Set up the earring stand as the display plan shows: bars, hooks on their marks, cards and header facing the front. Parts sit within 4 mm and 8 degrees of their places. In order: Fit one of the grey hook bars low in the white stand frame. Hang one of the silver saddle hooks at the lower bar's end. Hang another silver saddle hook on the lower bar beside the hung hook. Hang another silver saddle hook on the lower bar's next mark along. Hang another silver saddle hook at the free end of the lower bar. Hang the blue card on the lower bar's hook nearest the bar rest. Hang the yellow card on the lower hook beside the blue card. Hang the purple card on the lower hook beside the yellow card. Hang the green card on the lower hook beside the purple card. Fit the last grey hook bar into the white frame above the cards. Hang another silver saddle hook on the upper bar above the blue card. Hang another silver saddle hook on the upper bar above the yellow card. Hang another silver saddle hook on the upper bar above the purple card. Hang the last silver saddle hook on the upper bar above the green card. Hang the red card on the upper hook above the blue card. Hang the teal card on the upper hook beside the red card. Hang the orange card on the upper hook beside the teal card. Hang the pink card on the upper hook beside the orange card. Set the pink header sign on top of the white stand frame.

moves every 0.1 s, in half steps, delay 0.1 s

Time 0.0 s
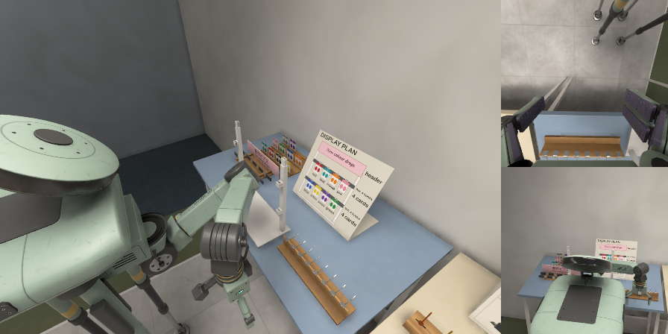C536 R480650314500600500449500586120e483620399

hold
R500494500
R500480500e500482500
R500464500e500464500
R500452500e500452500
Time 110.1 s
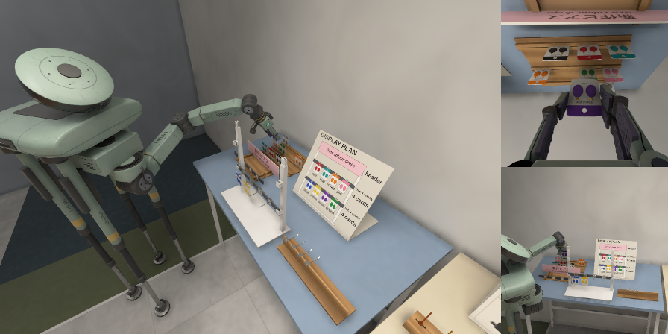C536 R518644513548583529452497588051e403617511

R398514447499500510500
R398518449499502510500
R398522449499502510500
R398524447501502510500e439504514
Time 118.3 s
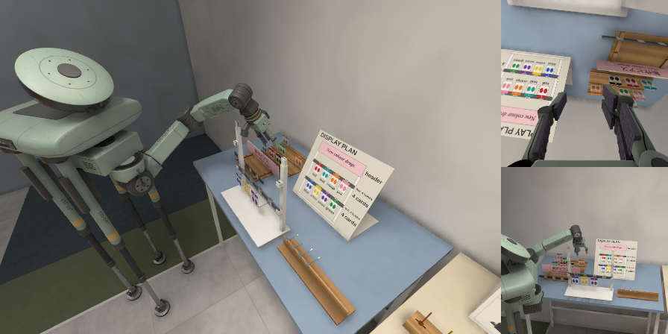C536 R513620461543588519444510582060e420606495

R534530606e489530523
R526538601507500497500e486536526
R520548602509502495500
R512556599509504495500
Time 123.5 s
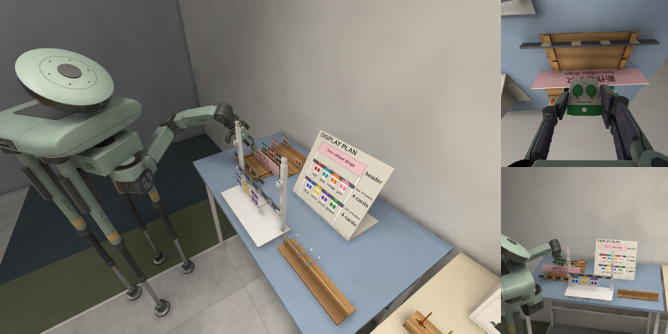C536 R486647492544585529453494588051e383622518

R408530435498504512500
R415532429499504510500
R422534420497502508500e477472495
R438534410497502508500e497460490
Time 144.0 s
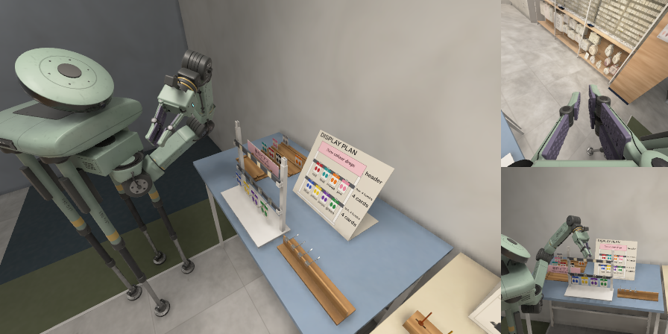C536 R434564375463550422407474528014e437605476

R485490490
hold
hold
hold
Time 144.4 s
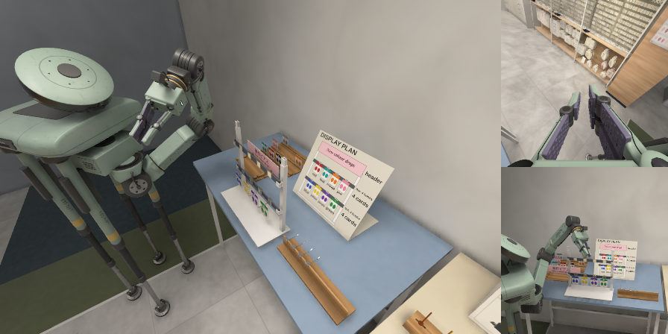C536 R429561372461547421408474529014e437603475

R500500500
R492492503498502500500
R476478511494506501500
R454456522488512500500
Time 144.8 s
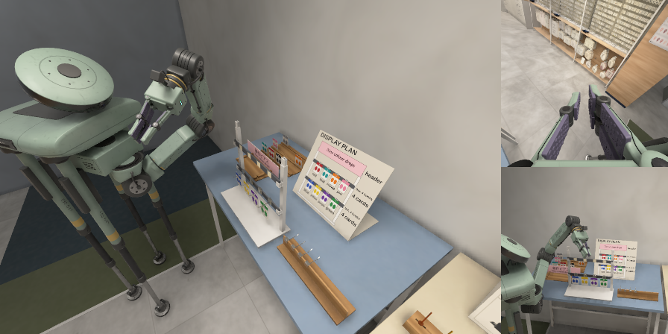C536 R427559373460545421409474532014e437603475

R432438537482518501500
R410420554477524503500
R392410578473530504500
R376402604469536504500
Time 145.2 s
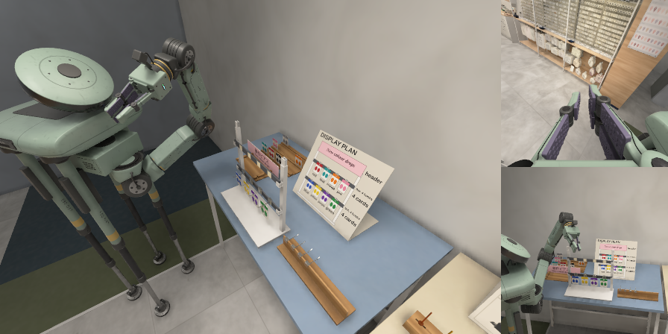C536 R413547382449535421414478546014e437604475

R366406631467542501500
R364414659467548501500
R362426691465552501500
R371448714466554499500
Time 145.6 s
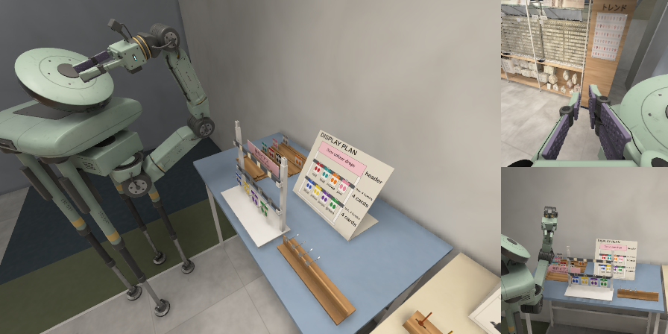C536 R382527415425516436435493575014e438604474

R382474736466558495500e516516484
R403502741469558494500
R416532751471560488500
R421574745477558477500
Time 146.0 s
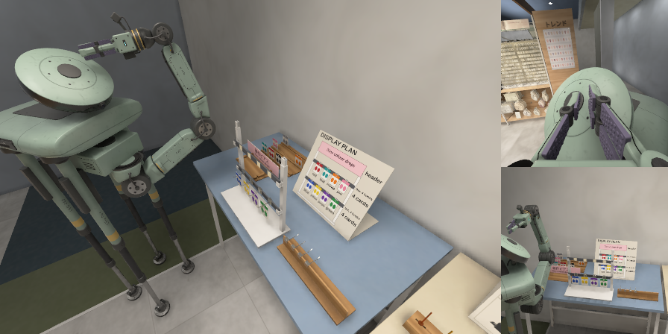C536 R363525457408509462463512592014e439606473

R423614731481554463500e497504510
R433638703484548455500e492502515
R451642675488542454500e492502513
R472628639492536458500e495498505
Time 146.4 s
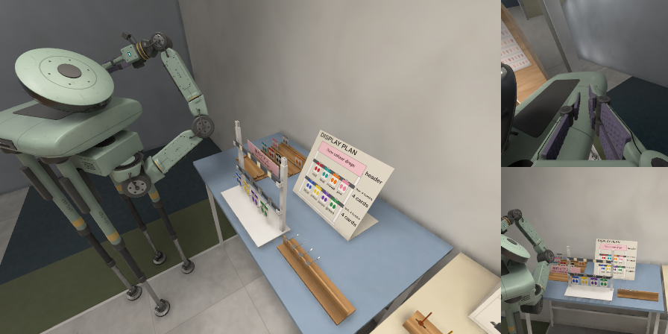C536 R347551506406534495505530595014e438608476

R487610609493530465500e495498507
R495586580494522473500e495498505
R499560552497514481500e498498502
R501530524499508490500e498496500
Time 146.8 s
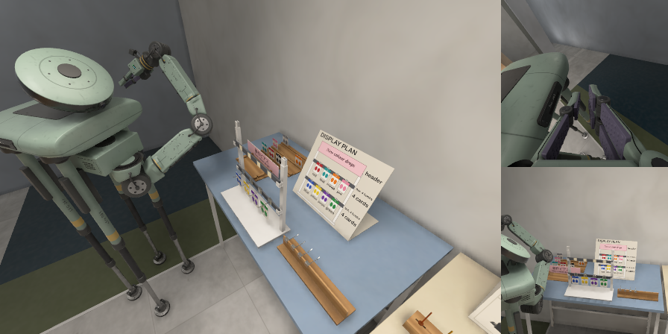C536 R345570523414551506525531592014e437608478

hold
hold
hold
hold
hold
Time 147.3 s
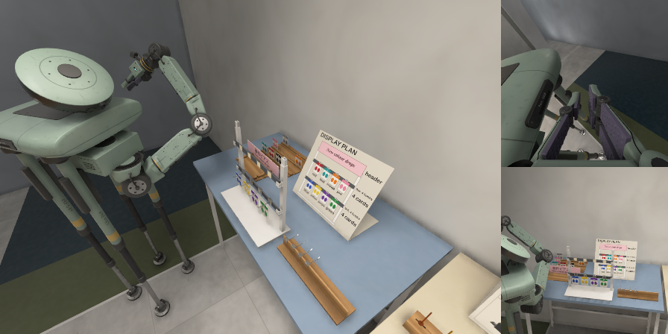C536 R345571524416553508528531591014e437608478

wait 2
B501499500
B506495498
B514489496
R501498496 B523483494
B531478492
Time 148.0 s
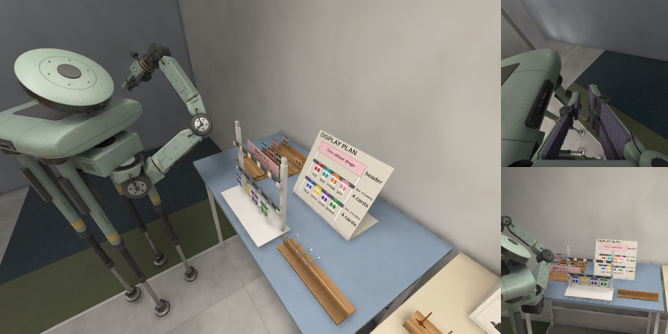C536 R348571521416553508528531591014e440608472

B538473489
B543468487
B549463486
B553460485
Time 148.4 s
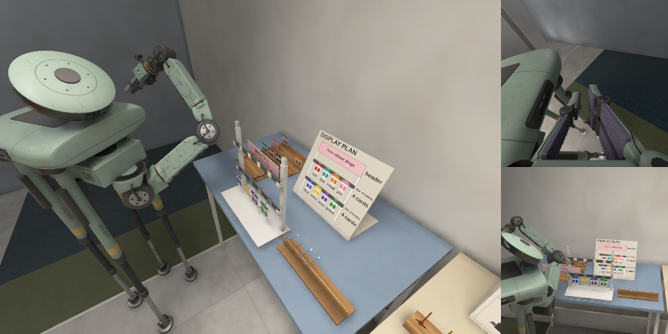C536 R361571503416553511531531590014e452608450

B556458484
B558456484
B558457484
B558457484
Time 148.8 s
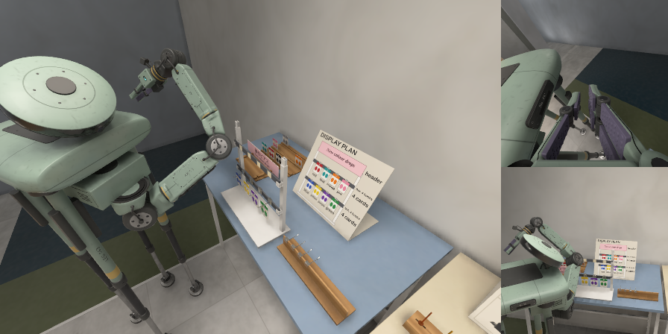C536 R378571476417553515535531589014e468608418

B556458484
B554459485
B551462485
B545467487
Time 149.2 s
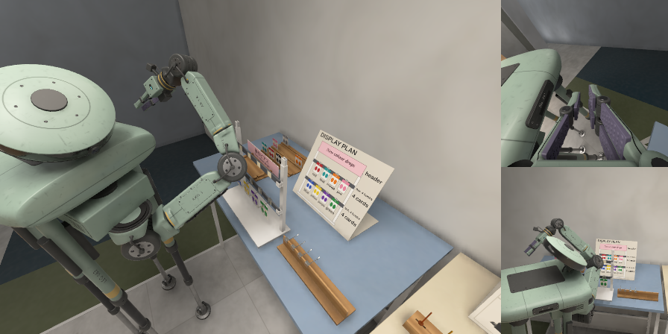C536 R395571448417553519539530587014e481608387

R499502504 B540471489
B533476491
B526480492
B519486494
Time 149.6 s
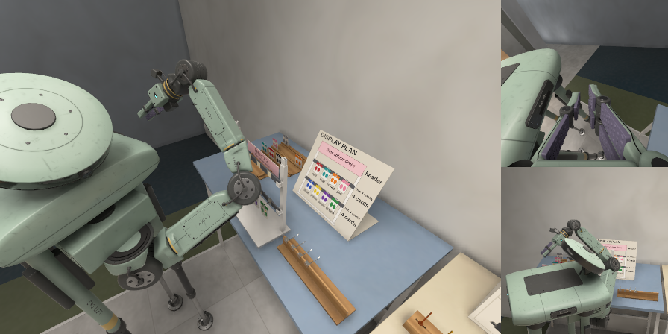C536 R405571430418553521542530586014e489608367

B510492497
hold
hold
hold
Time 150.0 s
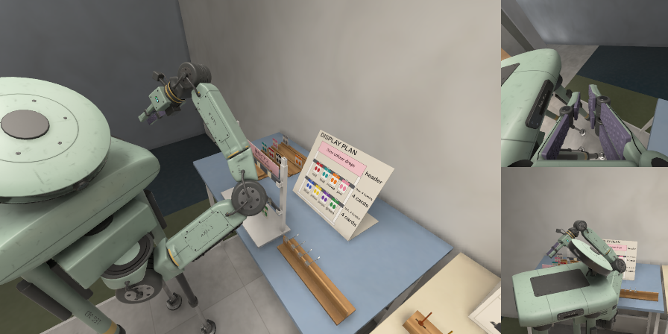C536 R407571425418553522542530585014e490608364

hold
hold
hold
R510508497
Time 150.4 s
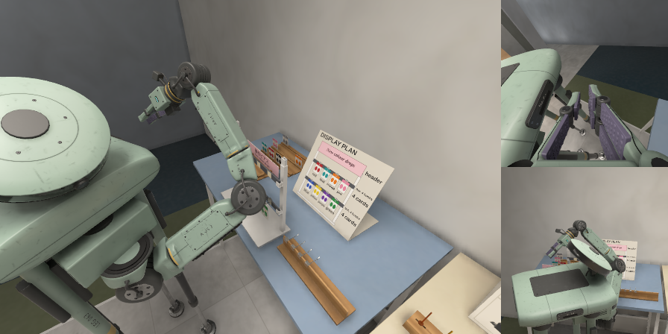C536 R407571425418553522542531585014e490608364

R523518493
R547534484503498496500
R564548477505494493500
R577556470510492487500
